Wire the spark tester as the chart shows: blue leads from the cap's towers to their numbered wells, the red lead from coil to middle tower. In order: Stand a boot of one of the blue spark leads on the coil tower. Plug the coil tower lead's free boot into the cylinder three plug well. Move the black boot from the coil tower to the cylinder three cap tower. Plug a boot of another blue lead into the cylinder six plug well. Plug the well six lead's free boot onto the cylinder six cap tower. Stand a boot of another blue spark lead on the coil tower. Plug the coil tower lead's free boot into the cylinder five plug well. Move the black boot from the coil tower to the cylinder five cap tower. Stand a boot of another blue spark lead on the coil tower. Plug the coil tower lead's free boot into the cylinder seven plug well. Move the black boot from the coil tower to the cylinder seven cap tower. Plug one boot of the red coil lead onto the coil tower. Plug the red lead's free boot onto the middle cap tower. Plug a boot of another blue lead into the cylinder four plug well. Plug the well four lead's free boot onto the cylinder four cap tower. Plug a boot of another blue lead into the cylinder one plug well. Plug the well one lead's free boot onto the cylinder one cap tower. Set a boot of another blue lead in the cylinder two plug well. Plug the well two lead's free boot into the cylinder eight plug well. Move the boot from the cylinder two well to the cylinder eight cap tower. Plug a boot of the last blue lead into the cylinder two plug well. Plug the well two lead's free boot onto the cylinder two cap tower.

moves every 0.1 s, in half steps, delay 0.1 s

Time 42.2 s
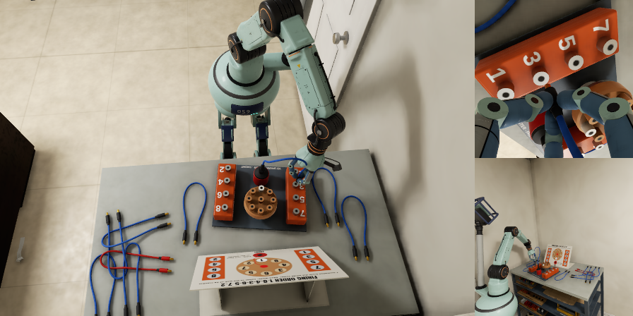C561 R552772383479596481422472444007t500490644i510506644m489506645e529667459

R503520505
R503522505502500502500
R499518504
R496510501i464482466m537481464
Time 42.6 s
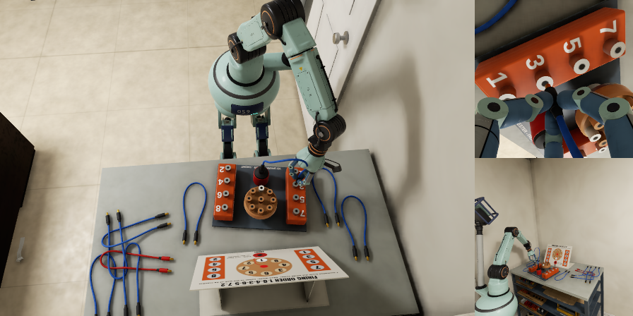C561 R553776383477596482423471444007t500490644i510506644m489506645e531669458

R494506501
R494506501
R498506500
R500508500
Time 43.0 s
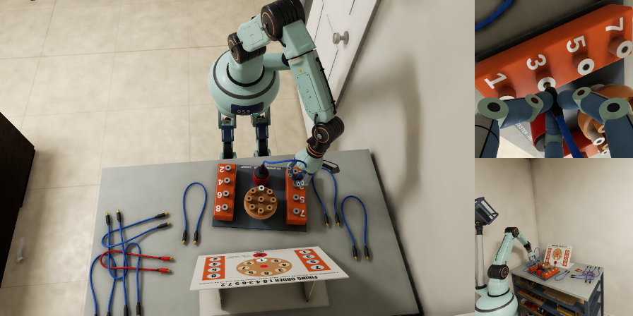C561 R552777384477596482423471444007t500490644i510506644m489507645e531669458

R500508500i463481465m538480463
R500506500
R500506500
Rt500527480i462481464m538480462
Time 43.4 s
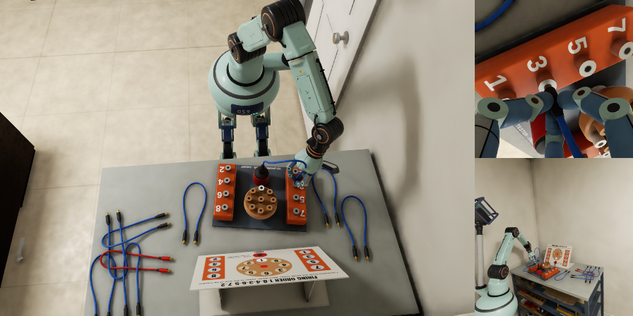C561 R552779384477596482423471444007t500491644i510507644m489507645e531669457

hold
hold
R500508500
R500514498
R498516498
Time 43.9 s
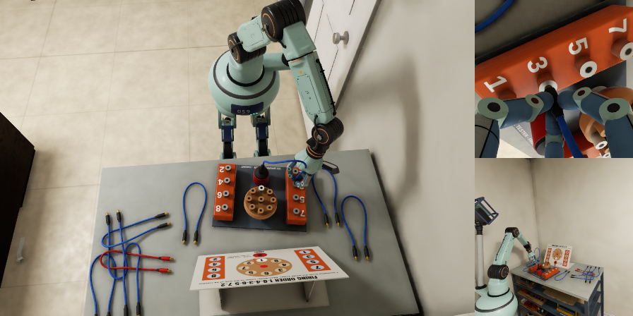C561 R552779384477596482423471444007t500491644i510507644m489507645e531670457

R498518500
R498522500t500527480i462480462m539479460
R498522498
R498526498t500529477i463477461m538477461
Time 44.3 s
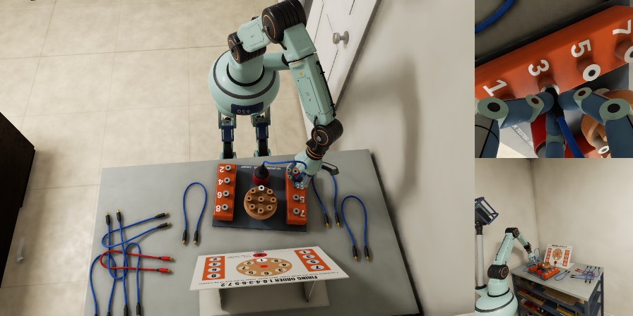C561 R552781384477596481423471444007t500491643i510508644m489507644e532670456

R498530498t500530476i463476460
hold
R496530497
hold
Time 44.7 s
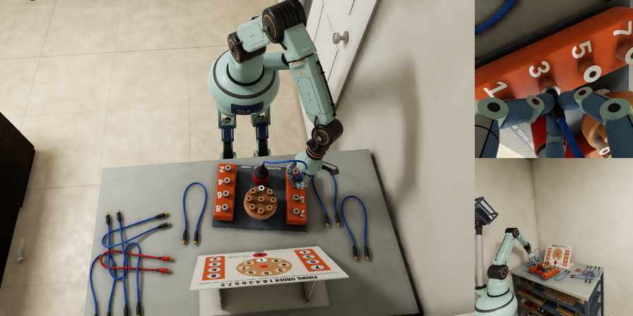C561 R552781384477595481423470444007t500492643i510507644m489508644e532671456

hold
R496518497
R498508498t500523484i469481473m531481473
R498506498t500508495i487493493m512492493
Rt500499499i500501500m500501500
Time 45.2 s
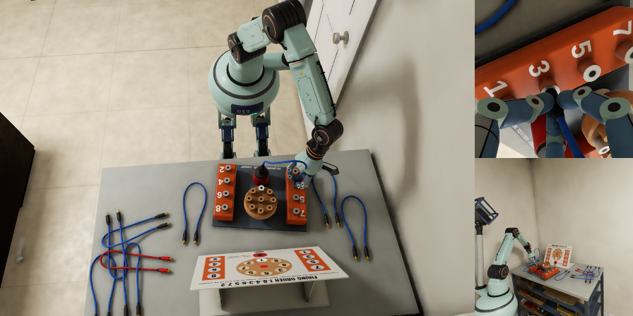C561 R552781384477595481423470444007t500491643i511506644m489507644e532671456

Rt500498499i502502500m498502500
Rt500498500i502502500m498502500
hold
R500500500t500499500
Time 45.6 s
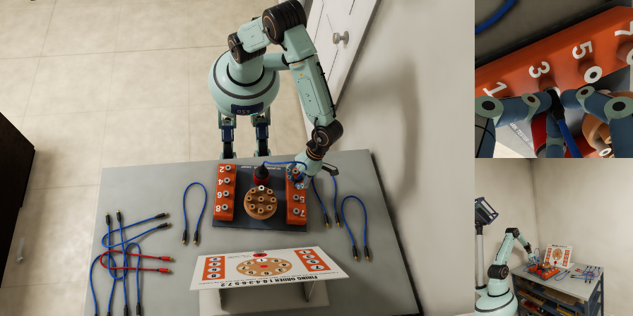C561 R552782384477596482423471444013t500488643i513509644m486509644e532671456

R504490503
R511478508m501500500
R525472518
R540470531502500500500
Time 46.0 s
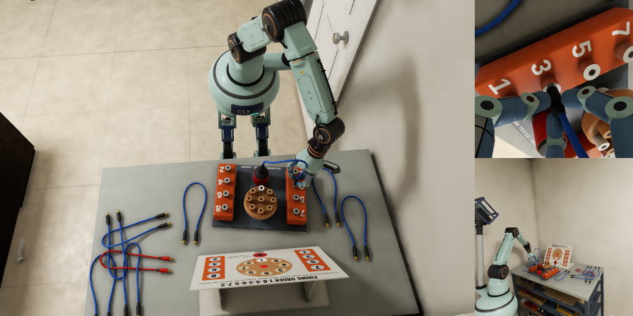C561 R554779385477596482423471444015t500488643i513509645m486510645e532670457

R556468543504500499500t500496502i502500501m498500501
R564468553505498497500t500494503i503501502m497501502
R563464561509490495500t500494503i504501502m496501502
R552460565511478494500t500492502i506503501m494502501
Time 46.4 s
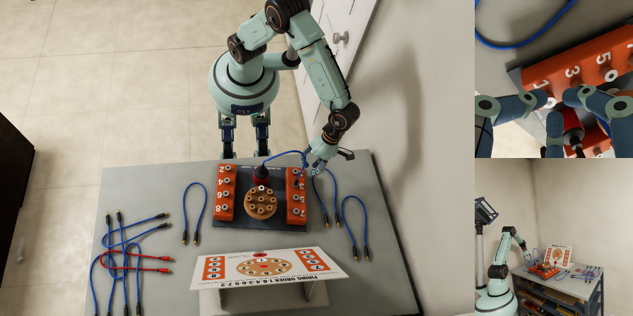C561 R566772395479596484423473442020t500483645i515510646m485510646e534667463

R522464562514464490500
R488468559514452488500
R451478551512446486500t500498500m498501500
R428486543512442486500i501500500
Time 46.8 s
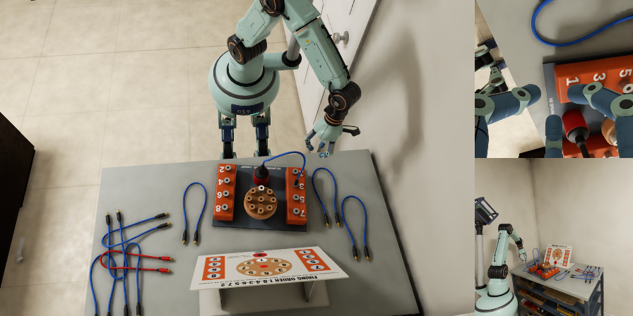C561 R569764409490599488443484420031t500477646i520512646m480512646e529660473

R417492539510442485500
R415494537506442485500
R412494530502442486500
R409494522498442488500
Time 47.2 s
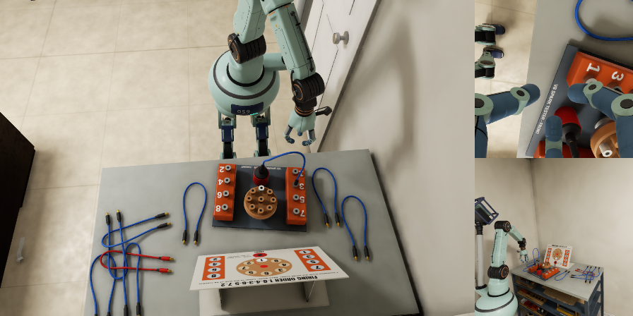C561 R551762417506600492481494402033t500476646i521512646m479512646e516653485

R402498503494440489500
R399500484491442491500
R394504469485442494500
R395504459476444496500
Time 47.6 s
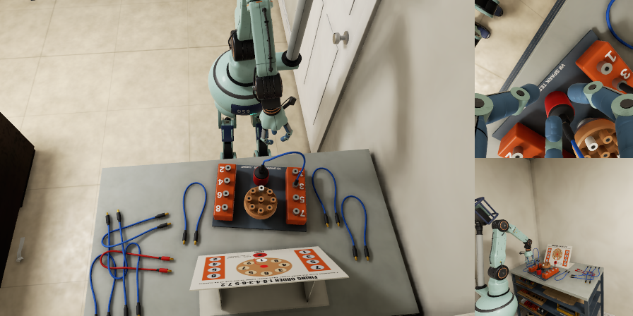C561 R530762417519598492523488404033t500476646i521512646m479512646e510651492

R416504454471452503500
R445502453470462509500
R481502454476476510500
R507502459482488509500
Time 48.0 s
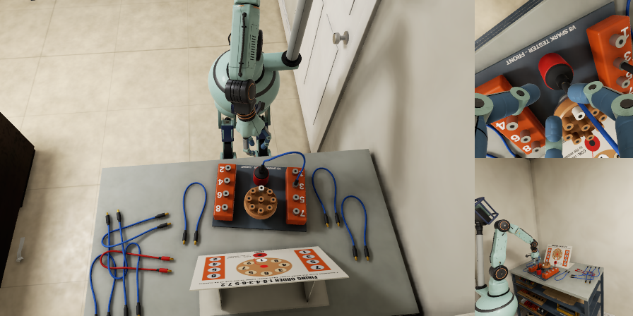C561 R514762406522595479552470420033t500476646i521512646m479512646e508651489

R512502476
R508500491
hold
R500500500
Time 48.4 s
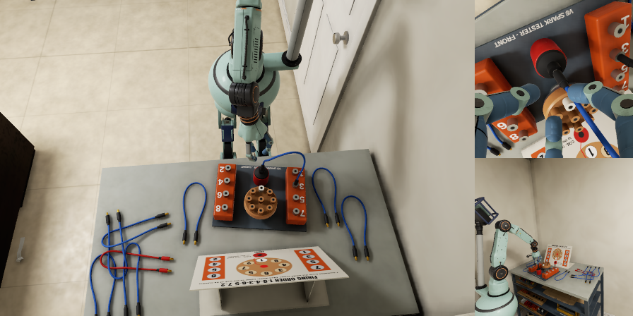C561 R516762402519595474556468424033t500476646i521512646m479512646e508652487

R500502498
R510512489502500502500
R518524479
R522534475504500503500
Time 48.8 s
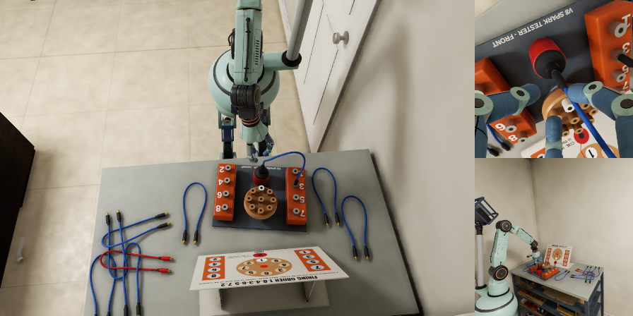C561 R517764400518595475556469423033t500476646i521512646m479512646e508652486

R520538479
R513538482500500502500
R508536489
R505528495
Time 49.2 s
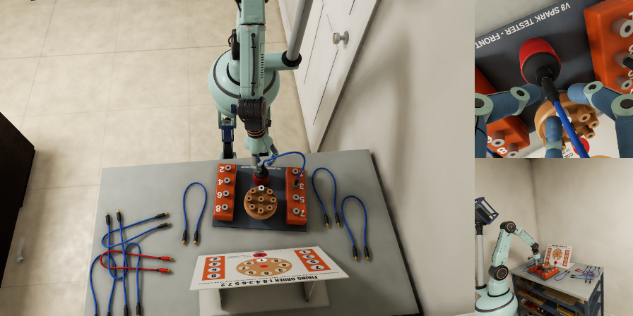C561 R521772396517596476557470423033t500476646i521512646m479512646e509655477

R503518496
R502510498
hold
hold
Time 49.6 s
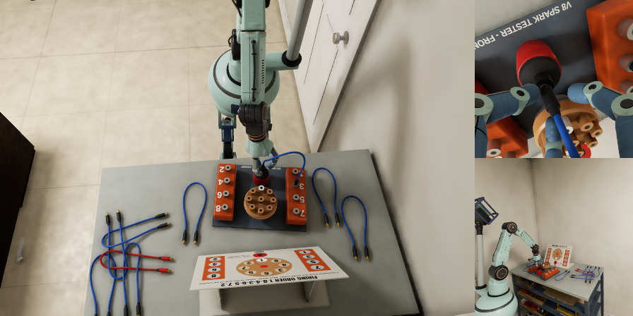C561 R521776395517596476556470423033t500476646i521512646m479512646e509657473

Rt500505500i495497500m505497500
Rt500511500i490494500m510494500
Rt500511500i490494500m510494500
Rt500504498i494497497m505497497
Rt500514491i483490487m517490487
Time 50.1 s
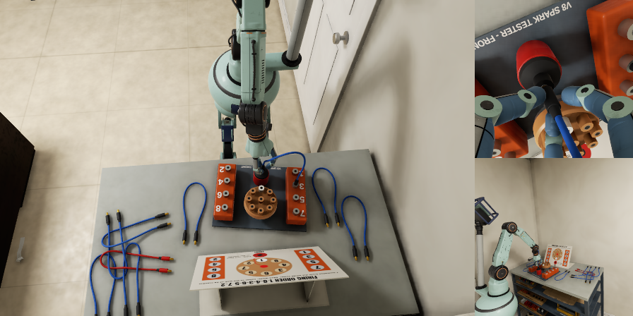C561 R521776395517596476556470423016t500483647i514508647m486508647e509657473

Rt500526481i470483472m529483473
Rt500533475i465479463m535480464
Ri466480465m534481466
Rt500531477m533481467
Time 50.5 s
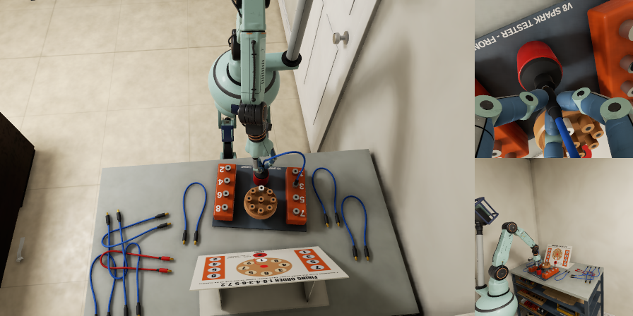C561 R521776395517596476556471423008t500486644i509506643m491505642e509657473

Ri467479465
Ri467478465
hold
hold
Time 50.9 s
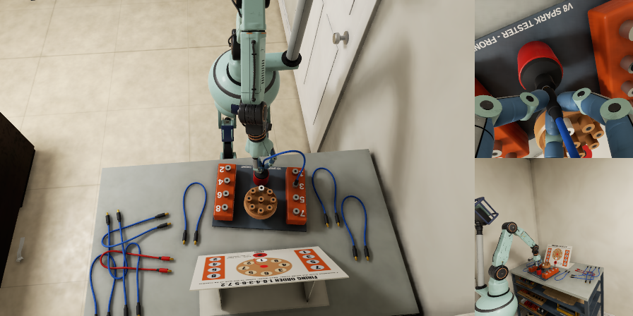C561 R521776395517596476556471423008t500486644i509507643m492505642e509657473

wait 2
R501486496
R501474494500500500500
R499464482502504498500
R496464465503508496500t500526482i472480473m528483475
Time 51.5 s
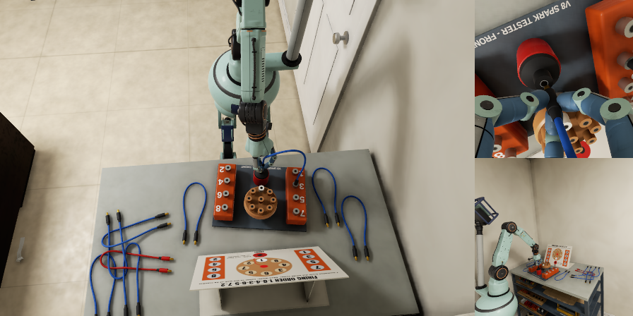C561 R521773395517596476557471423007t500486644i509507643m492505642e509656474

R489470444503512496500t500521487i478482481m522486482
R486478423505514497500m522487482
R488486411507514497500
R490492411505514497500
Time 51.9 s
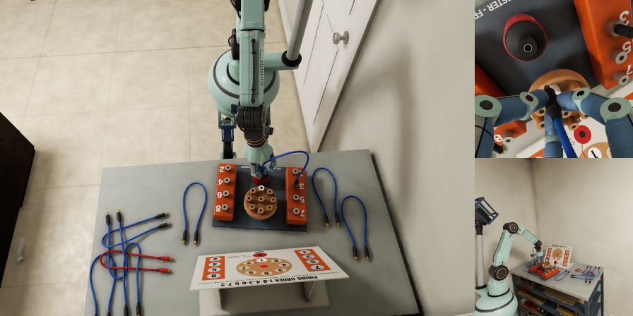C561 R519767383517596478549472418008t500485644i509506643m491504642e509659469

R499496421503512496500t500524485i476482479m524486481
R510500435503508496500m523487481
R525504447500506498500t500523486i478483481m522488483
R531506456500506498500
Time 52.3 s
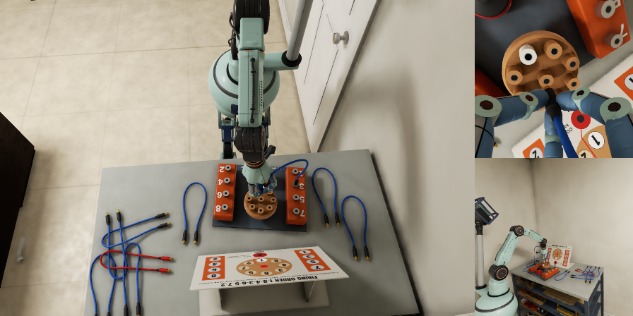C561 R519766366518596480541474413008t500485644i509506643m492504642e508667456

R530504466
R523502473500504500500
R512502486
hold
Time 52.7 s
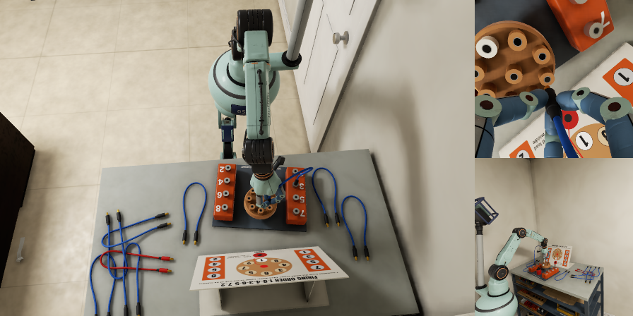C561 R525767358518596480539475411008t500485644i510506643m492504642e511672450

hold
hold
R504512501505500505500
R506524503509500508500
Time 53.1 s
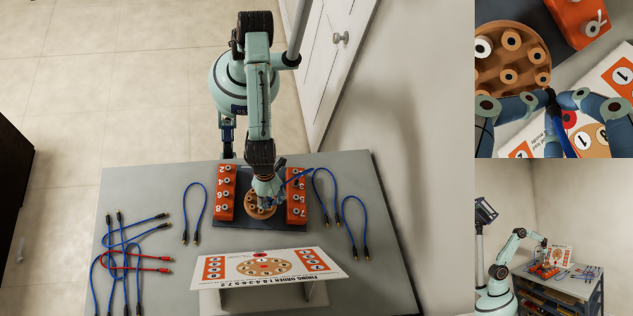C561 R526767357517596480538475411008t500485644i510506643m492504642e511672449

R504522501507500507500
R498512498504500503500t500523485i478482481m521487484
R497508495
R499506496
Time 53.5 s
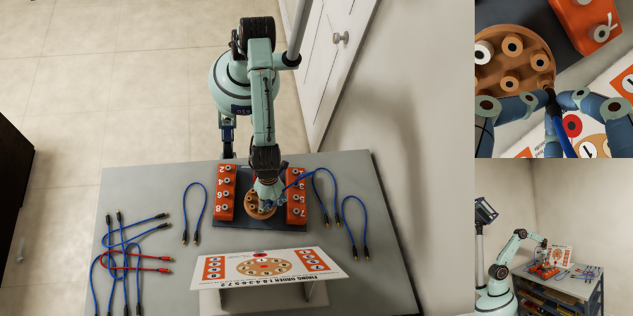C561 R526771358513598485539481410008t500485644i510506643m492504642e512675446

R500506498
R500506500
R500506502
R500508500i479482481m521488484
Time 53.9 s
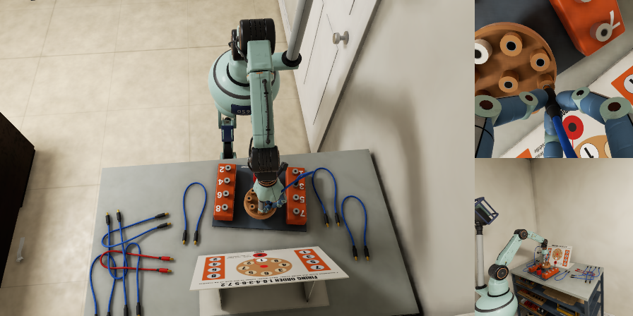C561 R526772357513598485539481410008t500485644i510505643m492504642e512676446

Rt500527481i475480476m524486480
Rt500530478i471478471m528484475
Rt500533474i468477466m531482470
Rt500532475m530482471
R500506500t500532475
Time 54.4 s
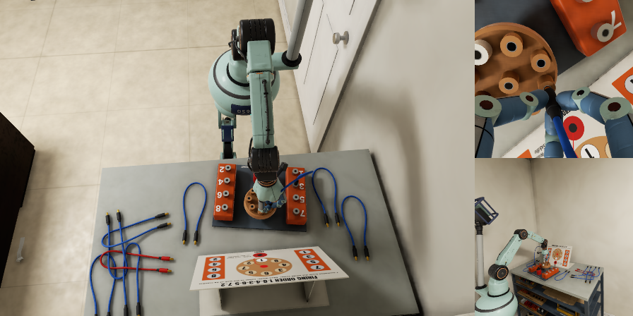C561 R526773357513598485539481410007t500486644i510506643m492505642e512676445

R500510500
R500514500
R500520498
R500520498
R500522500
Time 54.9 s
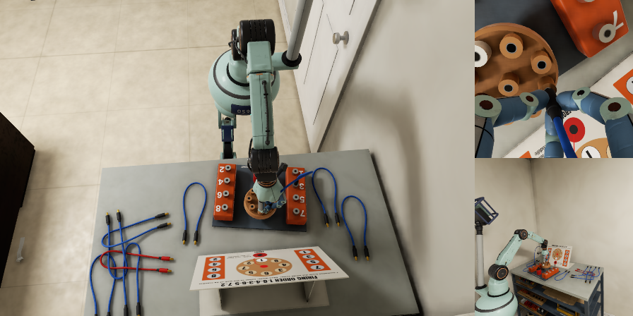C561 R526774357513598485539481410007t500486643i510506643m492505641e512676445

R500526498
R500530498t500530478i466480465m532481468
R500528498
hold
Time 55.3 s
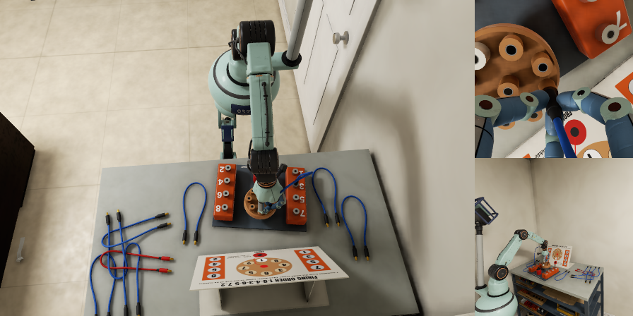C561 R526775357513598484539480410007t500486643i509506642m493505641e512677444

hold
R500516498
R500506498t500523485i473483477m525484478
R500506498t500508496i489493494m510494494
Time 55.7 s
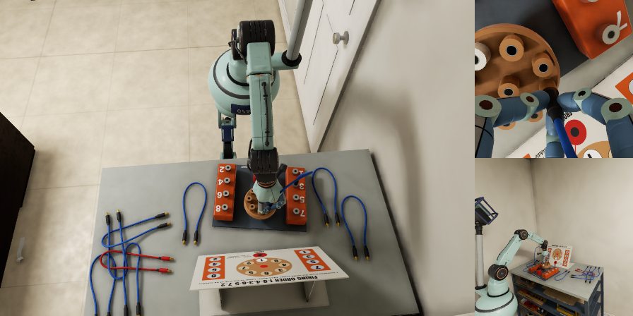C561 R526775357513598484539480410007t500487643i509507642m493505641e512677445

R500504500t500499500i499500500m501500500
R495496503i499500500m501500500
R491484509t500501499
R481476527m502499499
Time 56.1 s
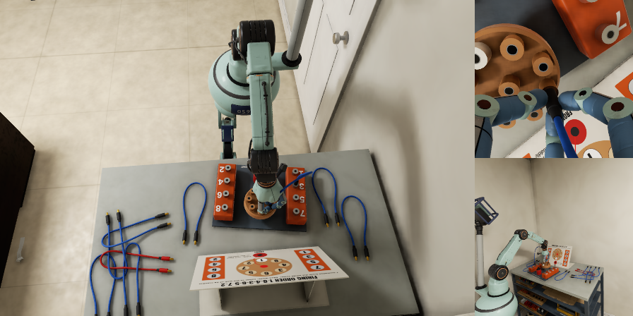C561 R526775357513598485539481410011t500484644i511508643m491507642e512676445

R472470548t500502499
R474474575t500502500i493493495m503498498
R481484594t500501500i495495496m500500499
R495492607t500497502i503501501m494502502
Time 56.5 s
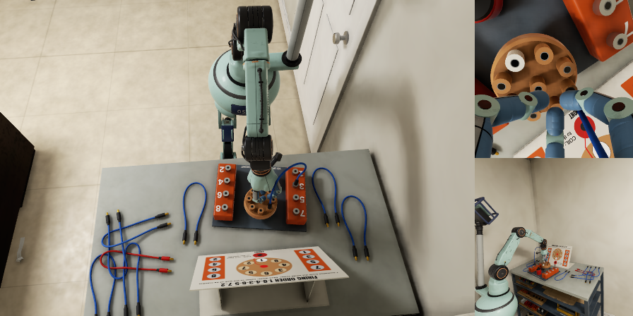C561 R521770367513598484539480410008t500487643i510508643m493506641e510668454

R506494616t500494503i507503504m491504504
R508496625504500499500t500494503i508504504m492504505
R507496623509498497500t500495502m494503503
R504498612509498497500i504502501
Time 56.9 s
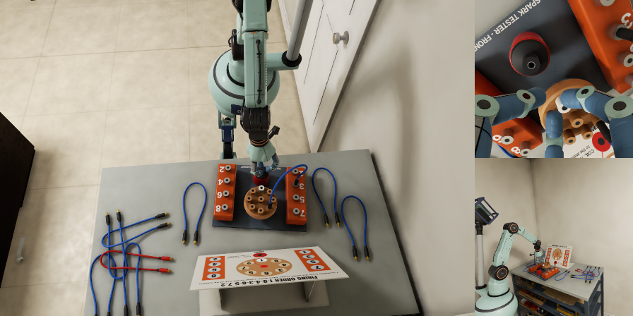C561 R521768389513598484538480410017t500483645i513509644m487508644e510657473

R499500595509496497500i502501501m498501501
R482502552511486498500
R464504498512478500500
R444510444512470502500m499500500
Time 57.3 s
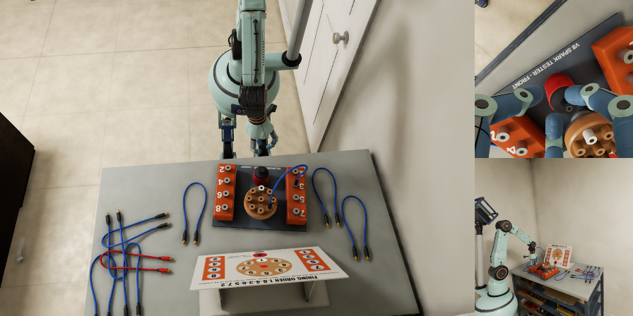C561 R520768412516598491543485411026t500479646i518511646m482511646e509652485

R431514412510464502500
R427514401508462499500
R427514399506460499500
R427514401504460501500
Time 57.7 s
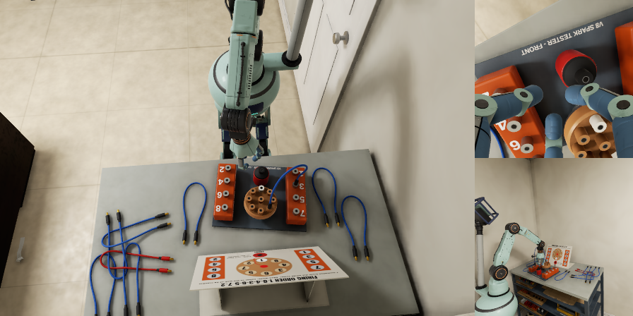C561 R506770396517599503564491424027t500479646i518511646m481511646e505660466

R427514401502462500500
R427514399502462500500
R427514399500460502500
R427514401495462503500
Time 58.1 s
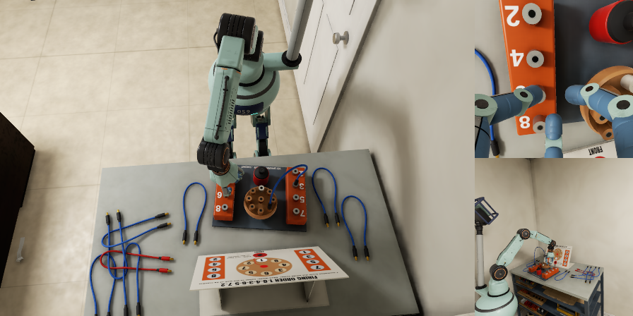C561 R490773375516598511584493446027t500479646i518511646m481511646e497677445

R429514401489462506500
R430512404482462511500
R432512404480462513500
R442510420484468512500
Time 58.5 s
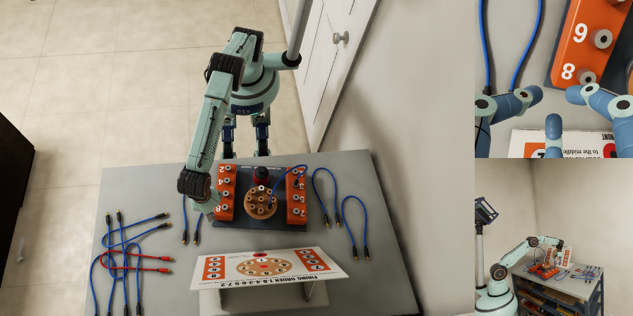C561 R474776353508599509596494474027t500479646i518511646m481511646e490698431

R454508436488476510500
R472504459491484507500
hold
R499498494
